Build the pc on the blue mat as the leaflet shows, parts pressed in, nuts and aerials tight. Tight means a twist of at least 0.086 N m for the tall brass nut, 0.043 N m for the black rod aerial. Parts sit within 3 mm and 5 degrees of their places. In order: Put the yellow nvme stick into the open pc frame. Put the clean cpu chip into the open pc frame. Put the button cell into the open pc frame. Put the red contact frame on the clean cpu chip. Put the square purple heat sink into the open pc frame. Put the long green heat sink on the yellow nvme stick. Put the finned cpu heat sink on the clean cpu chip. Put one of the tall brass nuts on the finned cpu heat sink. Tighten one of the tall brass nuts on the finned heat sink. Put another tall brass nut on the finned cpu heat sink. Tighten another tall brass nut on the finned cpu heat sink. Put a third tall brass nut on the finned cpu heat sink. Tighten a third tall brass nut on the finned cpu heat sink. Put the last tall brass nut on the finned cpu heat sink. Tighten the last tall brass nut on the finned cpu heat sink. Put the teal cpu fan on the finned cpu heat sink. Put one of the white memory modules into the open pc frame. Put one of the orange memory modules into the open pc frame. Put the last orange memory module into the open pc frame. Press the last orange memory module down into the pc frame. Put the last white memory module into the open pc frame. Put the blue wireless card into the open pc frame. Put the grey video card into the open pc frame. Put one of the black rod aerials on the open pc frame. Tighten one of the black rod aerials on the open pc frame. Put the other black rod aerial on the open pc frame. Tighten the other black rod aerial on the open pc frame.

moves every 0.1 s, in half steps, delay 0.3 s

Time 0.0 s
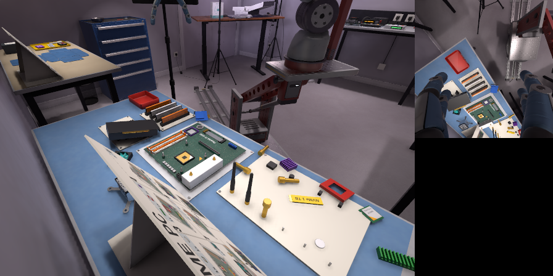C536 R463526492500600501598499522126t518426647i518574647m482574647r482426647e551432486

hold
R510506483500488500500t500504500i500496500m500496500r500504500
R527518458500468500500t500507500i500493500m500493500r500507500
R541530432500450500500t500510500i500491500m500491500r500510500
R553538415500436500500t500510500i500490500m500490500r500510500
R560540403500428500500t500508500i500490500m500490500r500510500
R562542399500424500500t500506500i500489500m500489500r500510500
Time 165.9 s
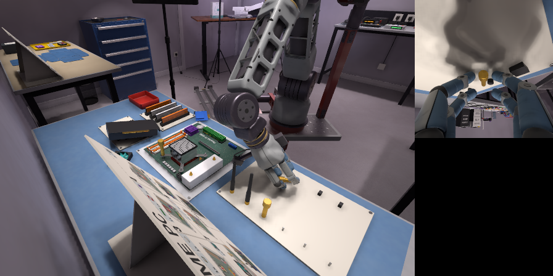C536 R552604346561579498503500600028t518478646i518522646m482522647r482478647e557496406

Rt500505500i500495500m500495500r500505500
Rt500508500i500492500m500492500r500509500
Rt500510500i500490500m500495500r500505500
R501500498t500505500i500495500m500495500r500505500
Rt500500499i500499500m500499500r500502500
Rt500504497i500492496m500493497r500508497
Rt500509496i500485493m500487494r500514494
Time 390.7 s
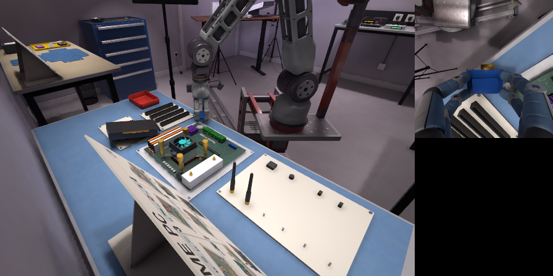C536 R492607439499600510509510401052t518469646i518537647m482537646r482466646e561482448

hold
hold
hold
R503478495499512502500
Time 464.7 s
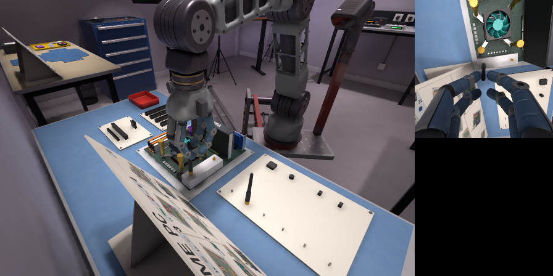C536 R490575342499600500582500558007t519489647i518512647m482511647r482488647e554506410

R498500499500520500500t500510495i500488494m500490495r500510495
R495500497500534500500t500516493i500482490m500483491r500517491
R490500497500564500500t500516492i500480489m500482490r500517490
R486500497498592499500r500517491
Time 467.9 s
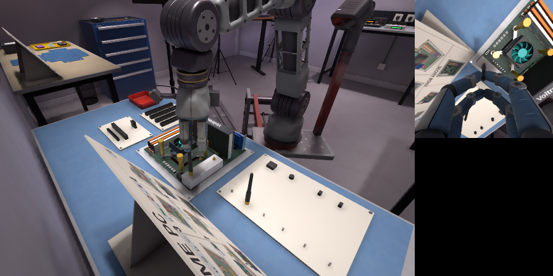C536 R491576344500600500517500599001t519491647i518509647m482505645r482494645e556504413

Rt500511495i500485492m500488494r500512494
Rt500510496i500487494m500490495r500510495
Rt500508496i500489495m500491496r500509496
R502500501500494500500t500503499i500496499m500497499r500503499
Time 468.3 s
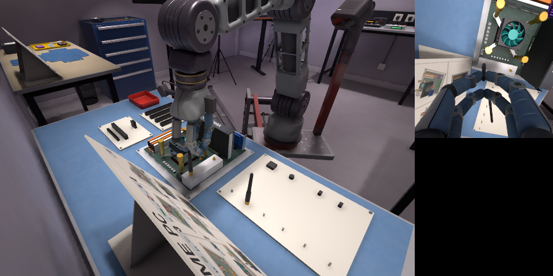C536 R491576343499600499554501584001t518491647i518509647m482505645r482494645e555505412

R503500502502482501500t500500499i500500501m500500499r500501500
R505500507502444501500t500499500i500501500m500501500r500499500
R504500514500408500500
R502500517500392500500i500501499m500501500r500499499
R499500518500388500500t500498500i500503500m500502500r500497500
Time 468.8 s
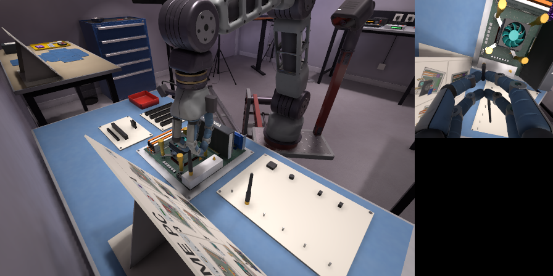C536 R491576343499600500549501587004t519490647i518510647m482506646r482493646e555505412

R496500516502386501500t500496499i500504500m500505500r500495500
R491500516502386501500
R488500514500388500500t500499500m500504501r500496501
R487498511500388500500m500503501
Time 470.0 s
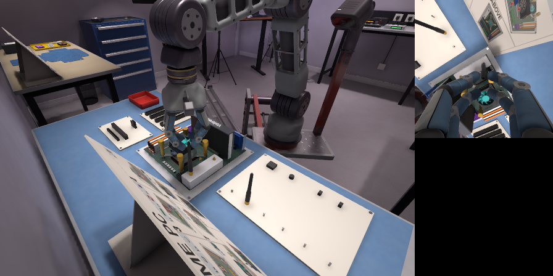C536 R486576350500600500406500467012t519486647i518514647m482514647r482486647e554505414

R496500484501388503500
R498500483502386501500
R501500482500386500500
R505502482500386500500
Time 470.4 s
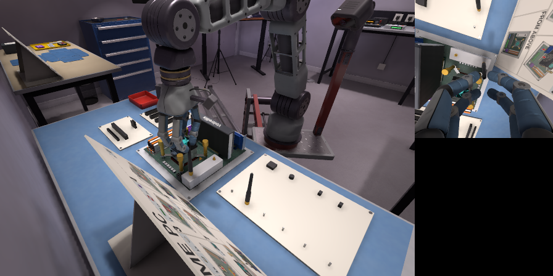C536 R483576347500600500461500408012t519486647i518514647m482514647r482486647e551507412

R509500484499388502500
R510500487499388502500
R513500489500386500500
R517500491502386501500
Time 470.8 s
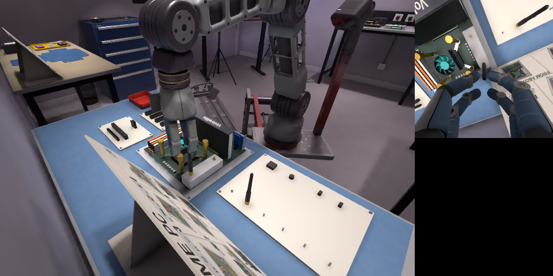C536 R483576343500600500543500410012t519486647i518514647m482514647r482486647e550508409

R516500496501388503500
R516498500499388502500
R517500503500386500500
R517500507502394501500
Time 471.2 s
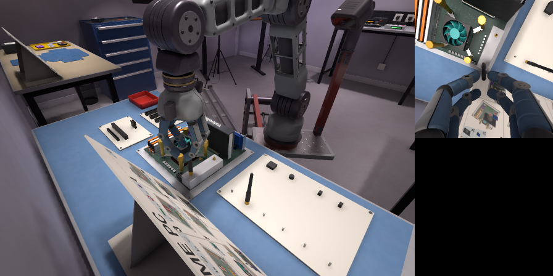C536 R486576341500600500596500471012t519486647i518514647m482514647r482486647e551508409

R510500506500434500500
R503500502500476500500
hold
hold
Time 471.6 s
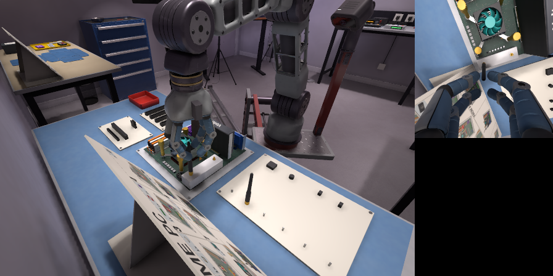C536 R489576342499600500587501550012t519486647i518514647m482514647r482486647e554506410

Rt500502500i500498500m500498500r500502500
R500500500501502498500t500505500i500494500m500495500r500505500
Rt500505500m500495500r500505500
R500500500500504500500t500505500i500494500m500494500r500505500
R501500498500506500500t500500499i500499500m500494500r500505500
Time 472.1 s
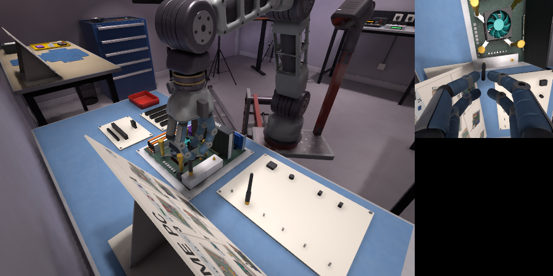C536 R490576342499600500581501559012t519486647i518514647m482513647r482487647e554506410

R499500497500510500500t500504498i500495497m500496498r500504498
R497500498500518500500t500509496i500488494m500491495r500510495
R495500497500532500500t500514494i500481491m500484491r500516491
R491500495500564500500t500515493i500479489m500483490r500518490
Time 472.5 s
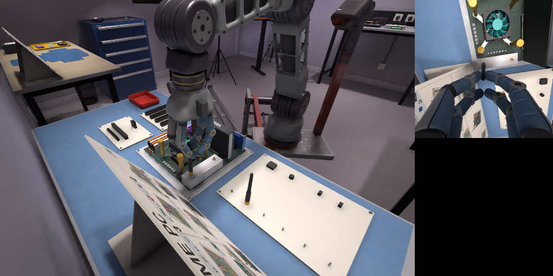C536 R490575342500600500582500557005t519489647i518510648m482507647r482492647e554506410

R486498497500594500500i500479490m500483491r500517491
R485500498500608500500
R483500502500610500500
R484500504500610500500
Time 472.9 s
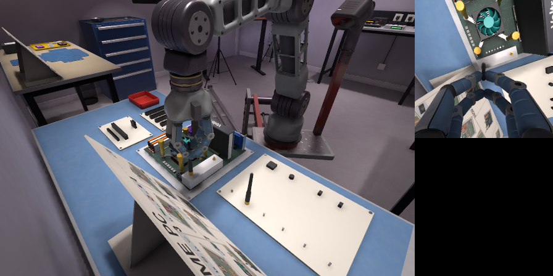C536 R489576341500600500595500532002t519491646i518509647m482505645r482494645e553507409

R483498509498612499500
R487498511498612499500
R489500515501610498500
R491500516501610498500
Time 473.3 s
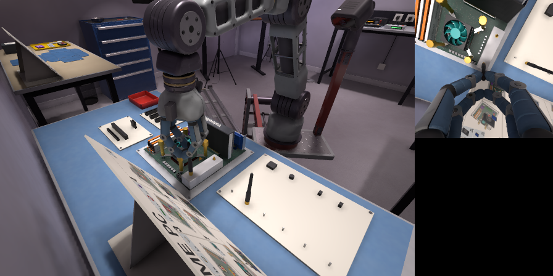C536 R485576341500600500589500454001t519491646i518509647m482505645r482494645e551508408

R496500516501610498500
R499498518500610500500
R502500517500610500500
R504500516501610498500
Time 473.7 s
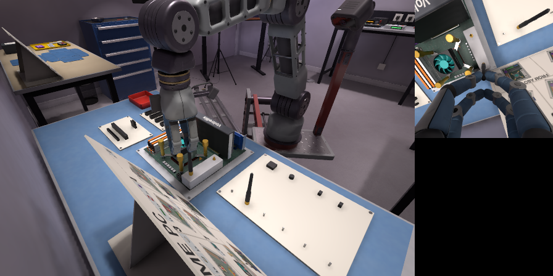C536 R483576344500600500527500404001t519491646i518509647m482505645r482494645e550508410

R509498517501612498500
R511498513501612498500
R515500511500610500500
R516500509500610500500
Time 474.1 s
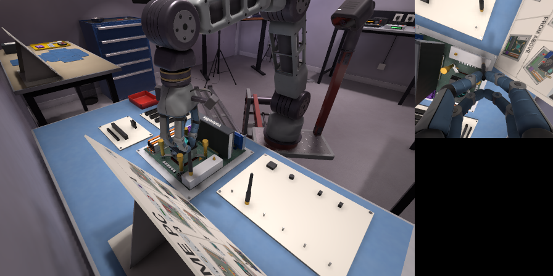C536 R484576347500600500449500414001t519491646i518509647m482505645r482494645e551506412

R516498504501610498500
R518498501501610498500
R517500498501610498500
R516498496501610498500
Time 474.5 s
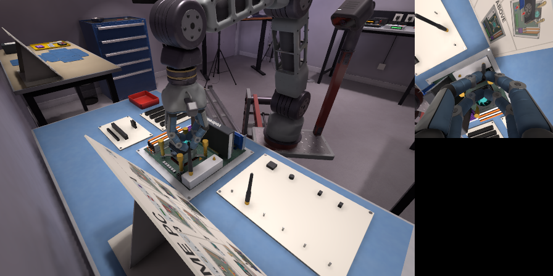C536 R486576349500600499402500479001t519491646i518509647m482505645r482494645e554505415

R514498492501612498500
R511500488500612500500
R511500485500610500500
R506498485501610498500
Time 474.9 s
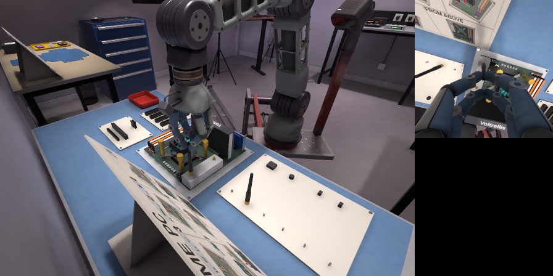C536 R490576349500600500418500557001t519491646i518509647m482505645r482494645e556504415

R503500483501610498500
R500500484500610500500
R497500485500604500500
R499500490500566500500
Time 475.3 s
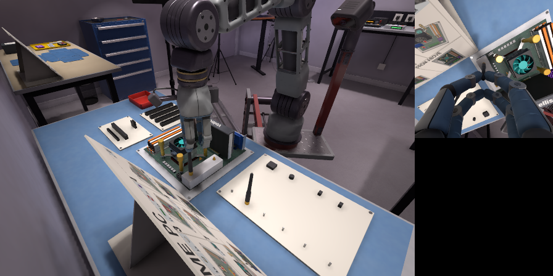C536 R491576346500600500486500599001t519491647i518508647m482505645r482494645e556504414

R499500497500524500500
hold
hold
R502500501500494500500t500510495i500484492m500488494r500513494
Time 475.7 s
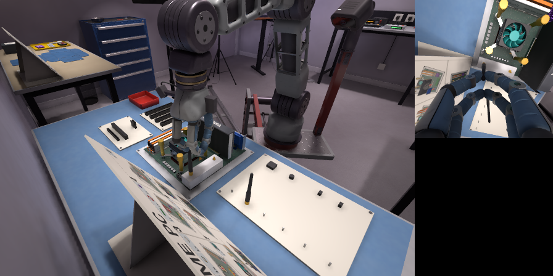C536 R491576343500600500551500586001t519491647i518508647m482505645r482494645e555505411

R503500502500484500500t500504499i500494498m500496498r500504498
R504498505500458500500t500499500i500501500m500501500r500499500
R504500509500432500500
R502500513500416500500i500501500
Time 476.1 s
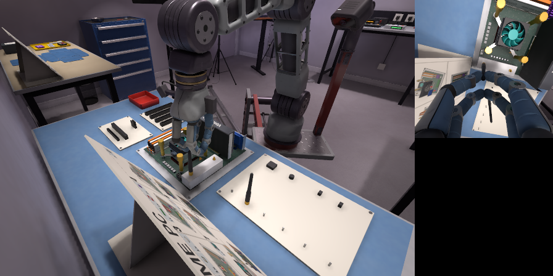C536 R491576343500600500551500586001t519491647i518508647m482505645r482494645e555505412

R501500514500408500500t500500499m500501500r500499500
R498500515500406500500t500497500i500503500m500502500r500497500
R497500514500406500500t500494499i500507499m500506500r500494500
R492500514499404502500t500495500i500506499m500507500r500494500
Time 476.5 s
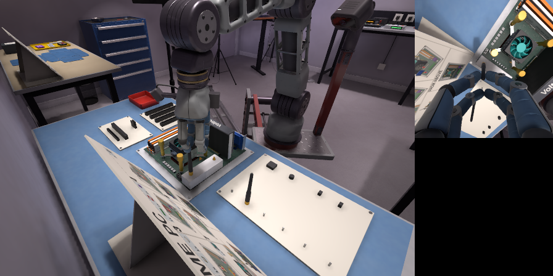C536 R492576345500600500510500600006t519489647i518510647m482507646r482493646e556505413

R490502513499404502500t500498500i500503500m500506501r500495501
R490510510500406500500r500497501
R489524507500412500500
R493546505500444500500r500499500
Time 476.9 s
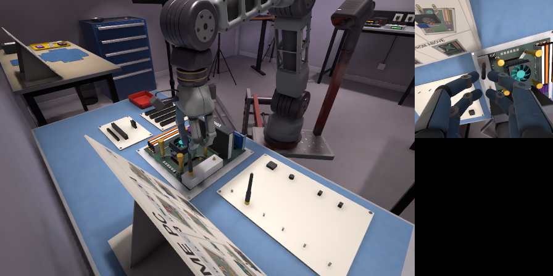C536 R491576348500600500443500582015t519484646i518515647m482512646r482488646e556504415

R497560501500478500500m500501500r500499500
R500560500
R500550500
R500530500
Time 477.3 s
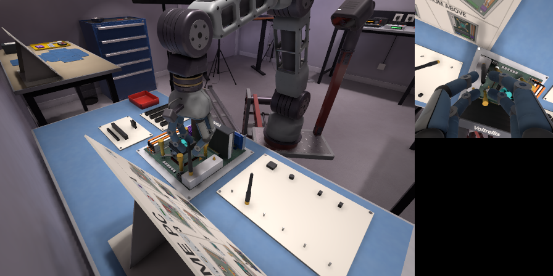C536 R489581350500600500407500537016t519484647i518516647m482515646r482485646e555504415

hold
hold
hold
hold
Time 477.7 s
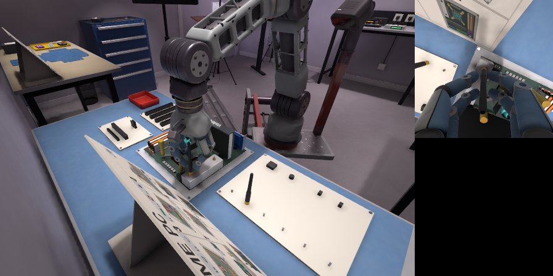C536 R489592350500600500406500535016t519484647i518516647m482516646r482485646e554505413

R500498500500502500500t500503500i500496500m500497500r500503500
Rt500505500i500494500m500495500r500505500
R501500498499502502500i500494500
R501500498499504502500t500505500i500494499m500495500r500505500
R500500500500506500500t499500500i500499499m500495500r500505500
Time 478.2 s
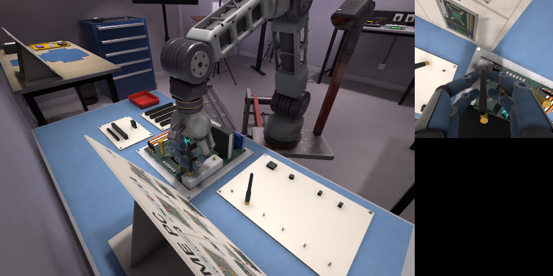C536 R489591350500600500407500536013t519485647i518514647m482514647r482486647e554505413

R501500498501510498500m500495500r500505500
R501500498500518500500m500495500r500505500
R504500498500532500500t500509497i500488496m500492496r500508496
R510500494500564500500t501515494i500479491m500484491r500516491
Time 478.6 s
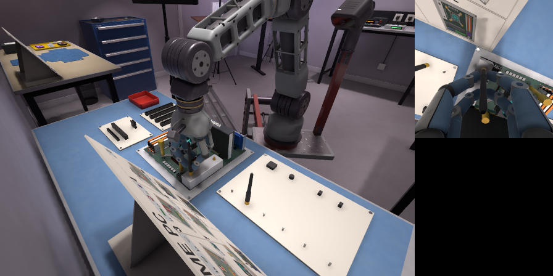C536 R489591349500600500408500539010t518487647i518513647m482509647r482492647e554505413

R512500491500592500500t501520490i500473486m500477485r500523485
R510500487500606500500m500478487r500522487
R507500483501610498500
R504500484498610499500
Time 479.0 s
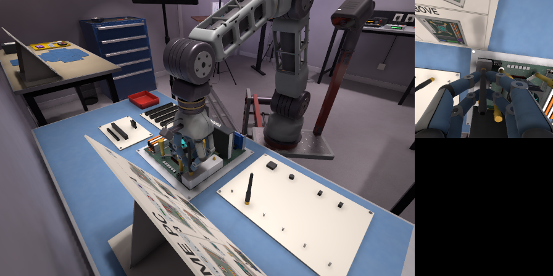C536 R490591348500600500428500569006t518489647i518511647m482505646r482495646e554505413

R500500484498610499500i500473486
R497500485500610500500
R495500485501602498500
R496500491500564500500
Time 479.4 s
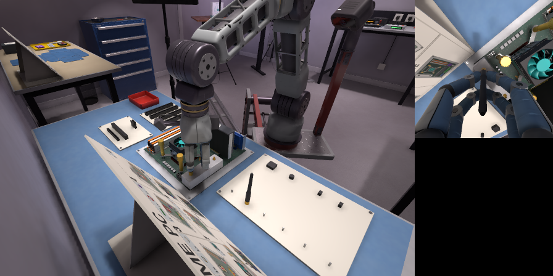C536 R492591345500600500500500600006t519489646i518511647m482505645r482495645e555505412

R498500496500524500500
hold
hold
R499500502500498500500t500514494i500479490m500483491r500517491
